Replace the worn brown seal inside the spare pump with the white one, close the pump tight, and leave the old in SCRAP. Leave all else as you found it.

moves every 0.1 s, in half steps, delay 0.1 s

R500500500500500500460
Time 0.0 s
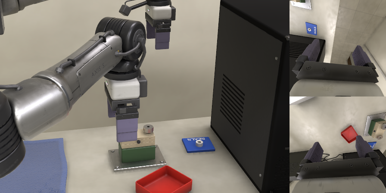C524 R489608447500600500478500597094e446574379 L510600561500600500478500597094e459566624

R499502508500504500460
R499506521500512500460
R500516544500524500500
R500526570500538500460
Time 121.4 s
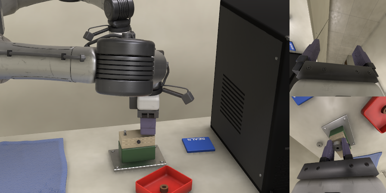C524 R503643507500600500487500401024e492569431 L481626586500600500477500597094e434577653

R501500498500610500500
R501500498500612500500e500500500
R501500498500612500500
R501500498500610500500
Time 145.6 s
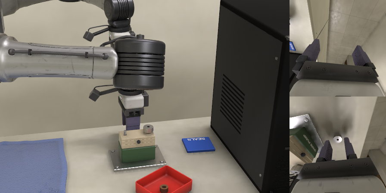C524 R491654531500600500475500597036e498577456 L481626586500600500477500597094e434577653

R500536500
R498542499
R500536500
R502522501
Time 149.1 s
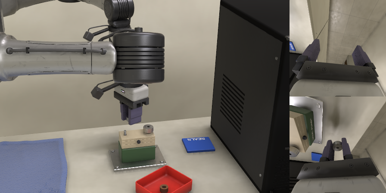C524 R491647530500600500432500573024e497573454 L481626586500600500477500597094e434577653

R497482482500398500500e497486484
R496482480500398500500
R497484478500398500500
R497484476500398500500
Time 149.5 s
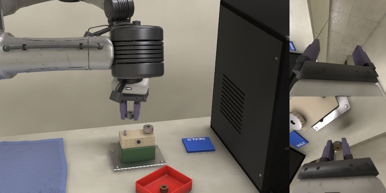C524 R491643527500600500400500505024e497569450 L481626586500600500477500597094e434577653

R497486476500398500500e494484479
R498488474500398500500
R499490472500398500500
R497490470500396500500
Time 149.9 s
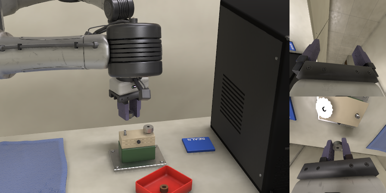C524 R491640521500600500424500435024e496567444 L481626586500600500477500597094e434577653

R495490469500398500500e491490470
R495492469500398500500e490488472
R496492467500396500500e490494467
R496492467500398500500e489494469
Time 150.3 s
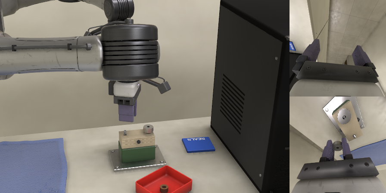C524 R490638515500600500491500400024e494565437 L481626586500600500477500597094e434577653

R496494467500398500500e488492471
R496494467500398500500e487494468
R495492469500402500500e487496468
R498494474500420500500e488494471
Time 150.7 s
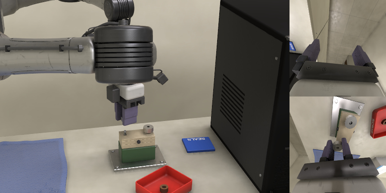C524 R489636508500600500563500422024e491564430 L481626586500600500477500597094e434577653

R499496483500444500500
R499498491500470500500
R499498497500490500500
R500500500
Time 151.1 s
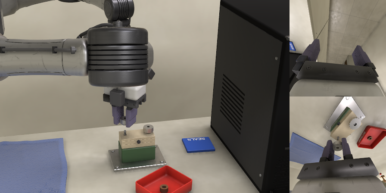C524 R488635503500600500590500457024e489563426 L481626586500600500477500597094e434577653

hold
R500502500500496500500
R500508500500474500500
R500516500500456500500
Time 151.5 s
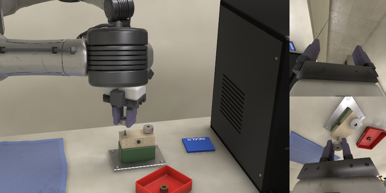C524 R488635503500600500592500461024e489563426 L481626586500600500477500597094e434577653

R500522500500464500500
R500524500500482500500
R502522501
R500520500500508500500
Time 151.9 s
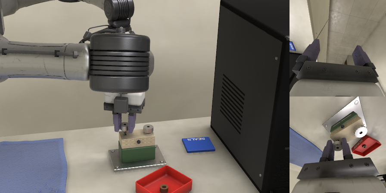C524 R488640503500600500598500482024e490566426 L481626586500600500477500597094e434577653

R500512500500546500500
R500504500500586500500e500502500
R500504500500606500500
R502504501500608500500
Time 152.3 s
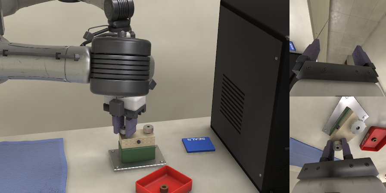C524 R488642503500600500582500443024e490568427 L481626586500600500477500597094e434577653

R502504501500608500500
R502504501500610500500e501508498
R502504501500610500500
R502504501500610500500
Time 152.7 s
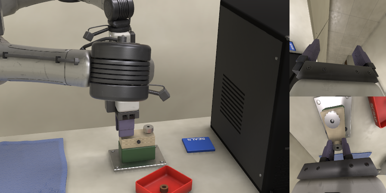C524 R488642503500600500515500401024e490569426 L481626586500600500477500597094e434577653

R503504499500612500500e499504497
R503504499500610500500
R503504499500610500500
R501504498500610500500
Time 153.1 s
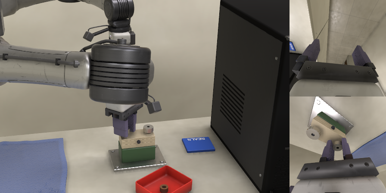C524 R488642504500600500439500421024e490570426 L481626586500600500477500597094e434578653

R501504498500612500500e499508496
R501504498500612500500
R501504498499610502500
R501504498499610502500e499508496
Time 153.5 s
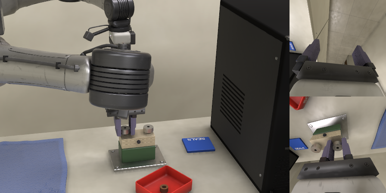C524 R488642504500600501400500491024e490572425 L481626586500600500477500597094e434577653

R501504498500610500500
R501504498500610500500
R501504498499610502500e499512497
R501504498499610502500
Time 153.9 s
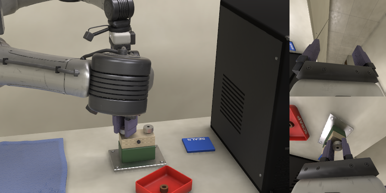C524 R489642504500600500425500566024e490574425 L481626586500600500477500597094e434577653

R499504497500610500500e499510497
R499504497500610500500
R498504499499610502500e500508500
R498504499499612502500
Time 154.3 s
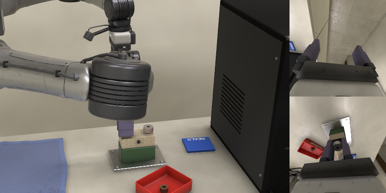C524 R489642503500600500496500600024e490576424 L481626586500600500477500597094e434577653

R498504499500610500500
R498504499500610500500e499510497
R500504500500610500500
R500504500500602500500
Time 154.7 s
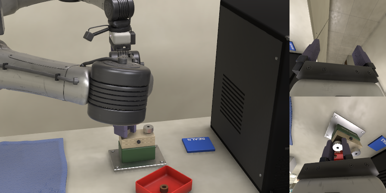C524 R489642503500600500570500571024e489578424 L481626586500600500477500597094e434577653

R500504500500566500500
hold
hold
hold
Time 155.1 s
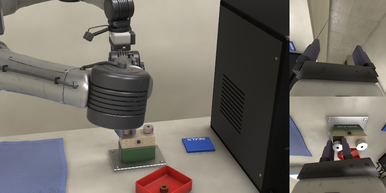C524 R489642503500600500592500539024e489580423 L481626586500600500477500597094e434577653

R500500500
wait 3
R500502500500498500510
R500502500500488500500
R500502500500450500500
R500502500500410500500
R500502500500392500500e501492503
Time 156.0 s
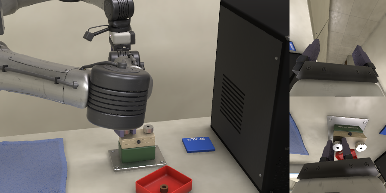C524 R489642503500600500584500554024e489580423 L481626586500600500477500597094e434577653

R500500500500390500500
R500500500500390500500e502484501
R500500500500390500500
R500500500500388500500
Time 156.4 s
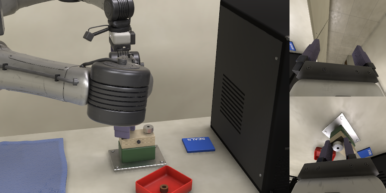C524 R488643503500600500519500598034e489578424 L481626586500600500477500597094e434577653

R500500500500388500500
R500500500500390500500e501486503
R500500500500390500500
R500500500500390500500
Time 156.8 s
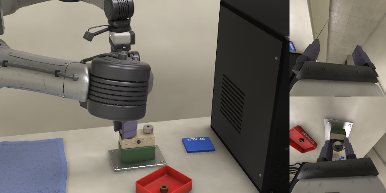C524 R488643503500600500440500580034e490576424 L481626586500600500477500597094e434577653

R500500500500390500500
R500500500500390500500e501488503
R500500500500390500500
R500500500500388500500
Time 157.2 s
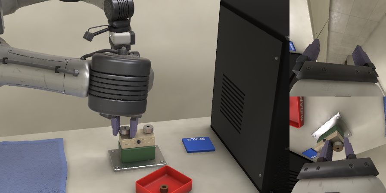C524 R488643503500600500401500510034e490574425 L481626586500600500477500597094e434577653

R499500502500388500500
R499500502500390500500e502488507
R500500500500390500500
R501498498501390498500
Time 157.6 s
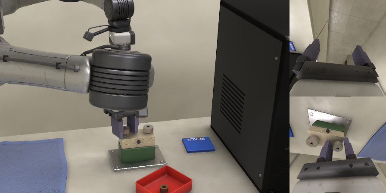C524 R488643504500600500426500433034e490572425 L481626586500600500477500597094e434577653

R501498498500388500500e500492500
R500500500500388500500
R499502502502390501500e501492504
R500502500502390501500
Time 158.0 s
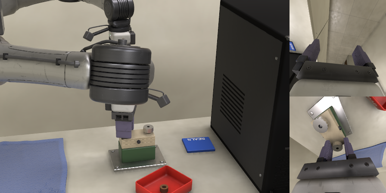C524 R489642503500600500500500400034e490571426 L481626586500600500477500597094e434577653

R500500500500390500486
R500500500500390500500e501488503
R500500500500398500500
R500498500501436498500
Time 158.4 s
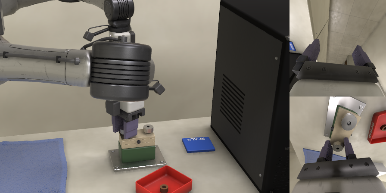C524 R488643503500600500573500432034e490569426 L481626586500600500477500597094e434577653

R500500500500476500500
hold
hold
R500500500500500500493
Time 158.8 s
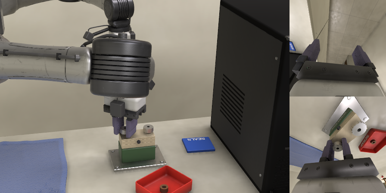C524 R488643504500600500590500456025e490568427 L481626586500600500477500597094e434577653

R500500500500500500504
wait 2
R500500500500546500500
R500500500500594500500
R500500500500610500500e499504496
R500500500500610500500
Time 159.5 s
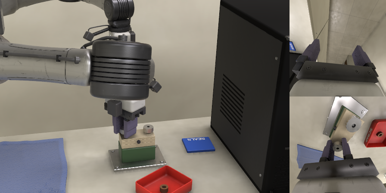C524 R488643504500600500570500428025e490569426 L481626586500600500477500597094e434577653

R500500500500610500500
R500500500500612500500e499504496
R500500500500612500500
R500500500500612500500
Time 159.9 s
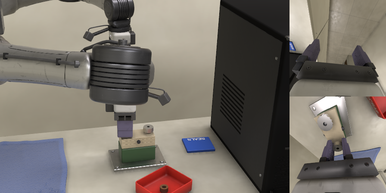C524 R488643503500600500494500400025e490571426 L481626586500600500477500597094e434577653

R500500500500610500500
R500500500499610502500e500504500
R500500500499612502500
R500500500500612500500
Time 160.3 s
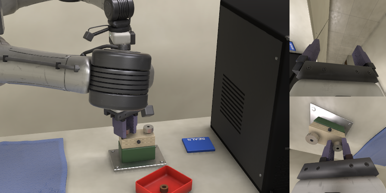C524 R488643503500600500422500437025e490572425 L481626586500600500477500597094e434577653

R500500500500612500500e499510497
R500500500499610502500
R500500500499612502500
R500500500500612500500e500502500
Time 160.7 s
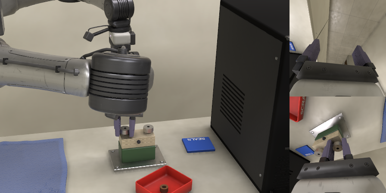C524 R488643503500600500401500516025e490574425 L481626586500600500477500597094e434577653

R500500500500612500500
R500500500499610502500
R500500500500612500500
R500500500500612500500e499506496
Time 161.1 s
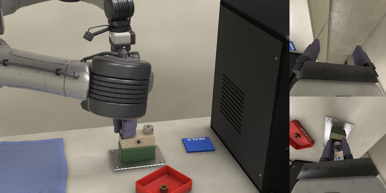C524 R488643503500600500445500584025e490576424 L481626586500600500477500597094e434577653

R500500500500610500500
R500500500500610500500
R500500500500612500500e499510497
R500500500500612500500
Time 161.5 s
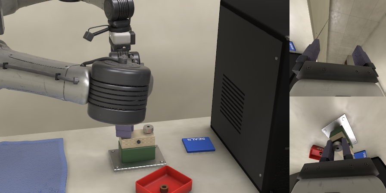C524 R488643503500600500525500597025e489578424 L481626586500600500477500597094e434577653

R500500500500610500500e499510497
R500500500500602500510
R500500500500562500500
R500500500500510500500
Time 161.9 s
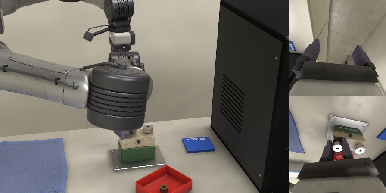C524 R488643504500600500587500548025e489581423 L481626586500600500477500597094e434577653

R500500500500454500500e501492503
R500500500500410500500
R500500500500392500500e502484501
R500500500500390500500
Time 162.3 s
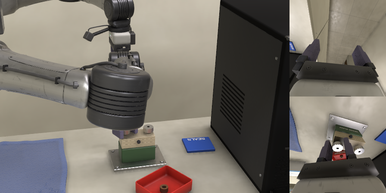C524 R489643504500600500572500569035e489580423 L481626586500600500477500597094e434577653

R500500500500390500500
R500500500499390502500
R500500500500390500500e502488501
R500500500500390500500
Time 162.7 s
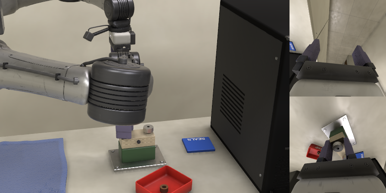C524 R488643503500600500498500600035e489578424 L481626586500600500477500597094e434577653

R500500500500390500500
R500500500500388500500e501486503
R500500500500390500500
R500500500500390500500
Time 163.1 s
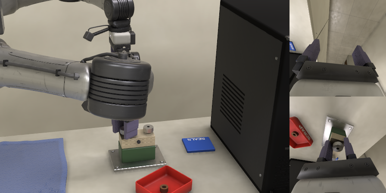C524 R488643503500600500425500566035e490575424 L481626586500600500477500597094e434577653

R500500500500390500500
R500500500500390500500e501486503
R500500500500390500500
R500500500500388500500
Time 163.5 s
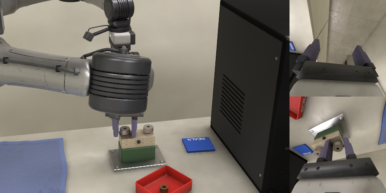C524 R488643503500600500401500489035e490573425 L481626586500600500477500597094e434577653

R500500500500390500500
R500500500500390500500e501488503
R500498500500390500500
R500500500500390500500
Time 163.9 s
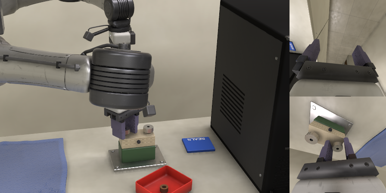C524 R488643503500600500441500419035e490572426 L481626586500600500477500597094e434577653

R500500500502390501500
R500500500502388501500e499490502
R502500501500390500500
R500500500500390500486
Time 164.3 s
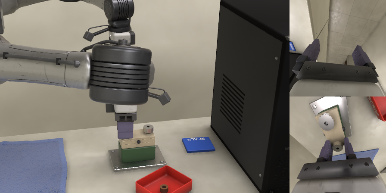C524 R488643503500600500520500402035e490570426 L481626586500600500477500597094e434577653

R500500500500390500500e501490504
R501500498500396500500
R500498500500434500500
hold
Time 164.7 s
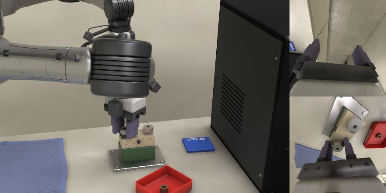C524 R489643503500600500584500446031e490568427 L481626586500600500477500597094e434577653

hold
R500500500500500500493
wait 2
R500500500500546500500
R500500500500594500500e499506496
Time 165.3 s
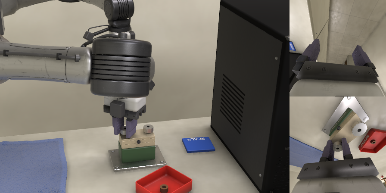C524 R488643503500600500590500456024e490568427 L481626586500600500477500597094e434577653

R500500500501610498500
R500500500500610500500e499506496
R500500500500610500500
R500500500500612500500
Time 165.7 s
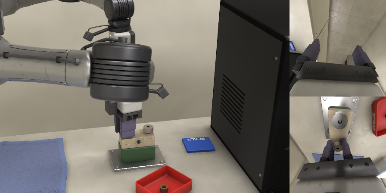C524 R488643503500600500535500406024e490570426 L481626586500600500477500597094e434577653

R500500500500612500500e499504496
R500500500500612500500
R500500500500610500500
R500500500500612500500e499504496
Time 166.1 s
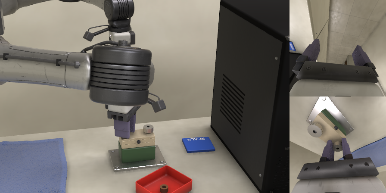C524 R488643503500600500454500411024e490571426 L481626586500600500477500597094e434577653

R500500500500612500500
R500500500500612500500
R500500500500612500500
R500500500500610500500e499506496
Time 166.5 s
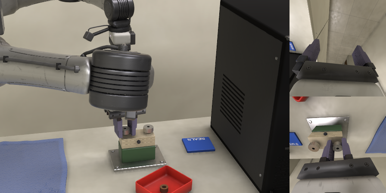C524 R488643503500600500403500474024e490573425 L481626586500600500477500597094e434577653

R500500500500610500500
R500500500500610500500
R500500500500612500500e499504496
R500500500500612500500
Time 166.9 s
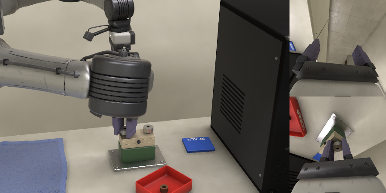C524 R488643503500600500416500554024e490576424 L481626586500600500477500597094e434577653

R500500500500612500500
R500500500500610500500
R500498500500610500500e499504496
R500498500500612500500
